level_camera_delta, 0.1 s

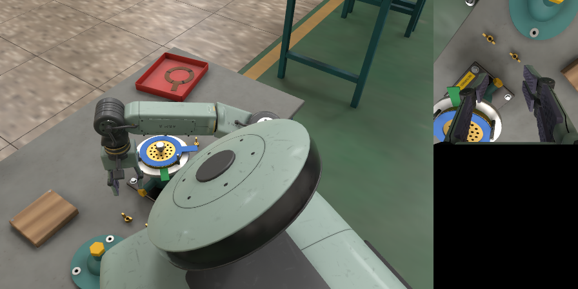R -245 840 681, 0 100 1, -99 1 -15, 54. Base. Camera 1004, 0 71 70, 100 0 0

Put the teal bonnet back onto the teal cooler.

R475518449499488500500 B500500500
